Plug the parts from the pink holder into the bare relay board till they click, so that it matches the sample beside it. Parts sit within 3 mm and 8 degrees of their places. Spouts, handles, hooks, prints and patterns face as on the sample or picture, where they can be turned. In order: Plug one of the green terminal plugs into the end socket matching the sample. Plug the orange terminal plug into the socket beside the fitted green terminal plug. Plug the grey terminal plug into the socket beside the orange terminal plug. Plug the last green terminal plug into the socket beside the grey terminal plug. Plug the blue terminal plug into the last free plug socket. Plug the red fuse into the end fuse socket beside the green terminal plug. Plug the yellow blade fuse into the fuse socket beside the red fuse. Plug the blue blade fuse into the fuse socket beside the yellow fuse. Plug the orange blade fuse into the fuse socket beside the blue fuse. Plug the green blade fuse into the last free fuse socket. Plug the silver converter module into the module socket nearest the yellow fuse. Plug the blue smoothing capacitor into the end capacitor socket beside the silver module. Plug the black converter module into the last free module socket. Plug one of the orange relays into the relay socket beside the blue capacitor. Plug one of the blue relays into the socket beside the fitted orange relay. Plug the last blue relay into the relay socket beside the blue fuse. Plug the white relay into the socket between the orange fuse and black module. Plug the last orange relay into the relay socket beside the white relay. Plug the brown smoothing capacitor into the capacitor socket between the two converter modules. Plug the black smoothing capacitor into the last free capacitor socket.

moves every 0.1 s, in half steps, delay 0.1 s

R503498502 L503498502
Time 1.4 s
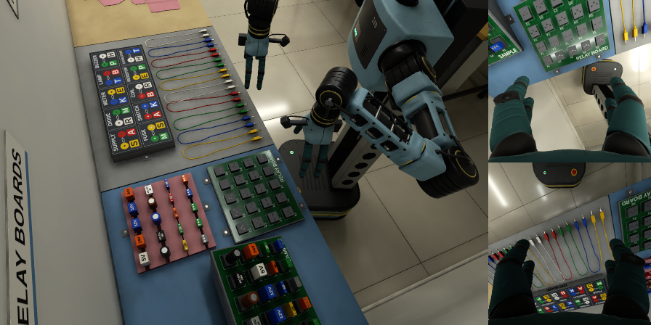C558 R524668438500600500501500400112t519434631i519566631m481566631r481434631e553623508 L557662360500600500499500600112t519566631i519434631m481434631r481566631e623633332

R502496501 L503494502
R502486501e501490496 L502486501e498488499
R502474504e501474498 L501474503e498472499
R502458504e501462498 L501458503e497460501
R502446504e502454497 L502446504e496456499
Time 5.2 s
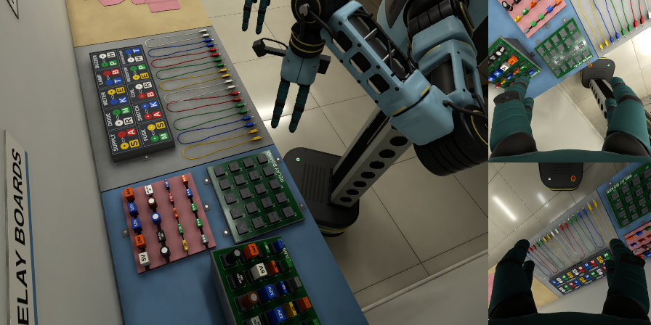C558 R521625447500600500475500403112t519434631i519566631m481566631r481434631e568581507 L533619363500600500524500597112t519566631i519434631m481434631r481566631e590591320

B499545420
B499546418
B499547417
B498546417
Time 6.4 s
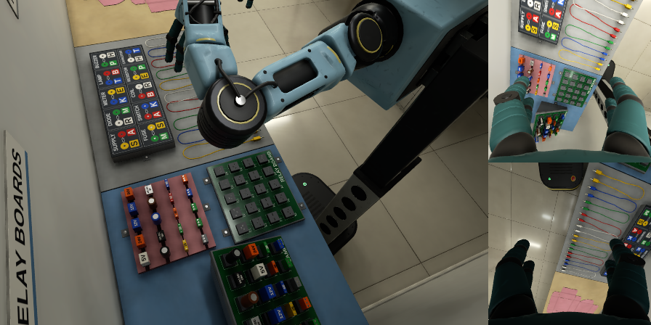C558 R527625471500600500421500438112t519434631i519566631m481566631r481434631e601581491 L485619397500600500579500562112t519566631i519434631m481434631r481566631e503591328

B499515474
B499509484
hold
hold
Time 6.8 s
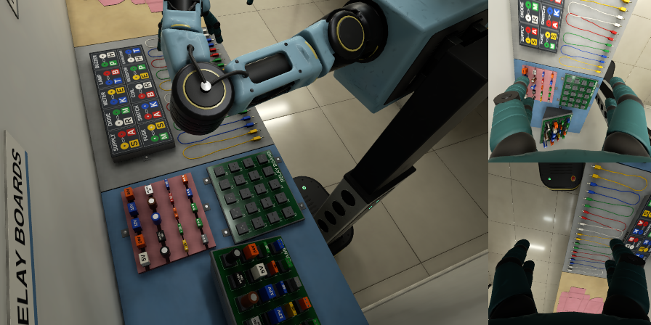C558 R528625473500600500416500445112t519434631i519566631m481566631r481434631e604581487 L481619403500600500583500555112t519566631i519434631m481434631r481566631e493591333

B500500500
hold
L499504503501506502500
L495508509502514504500
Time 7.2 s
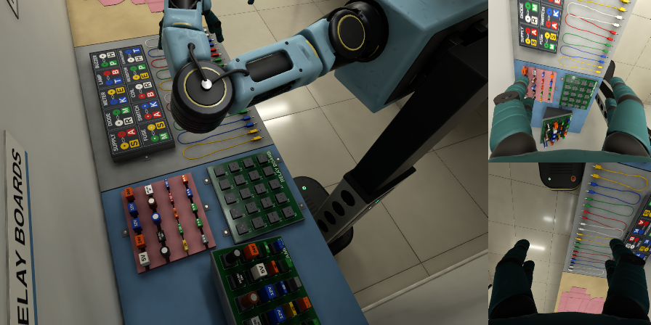C558 R529625474500600500416500445112t519434631i519566631m481566631r481434631e604581487 L481619404500600500584500555112t519566631i519434631m481434631r481566631e493591333

L493514518502524510500
L491518528502536514500
L488524538502548519500
L485530546502560523500
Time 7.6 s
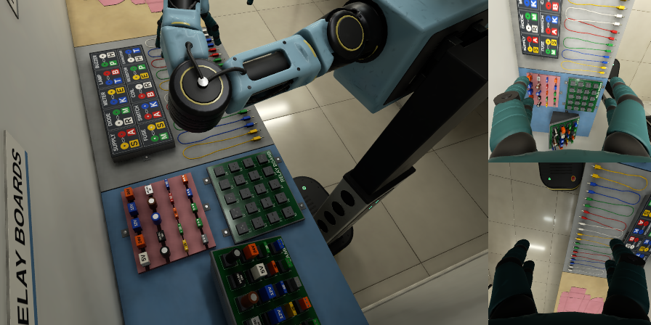C558 R528625473500600500416500445112t519434631i519566631m481566631r481434631e604581487 L479622406496600501590503544112t519566631i519434631m481434631r481566631e492590334

L481534550501572528500
L479538555498584534500
L477540561495596539500
L478540564489608544500
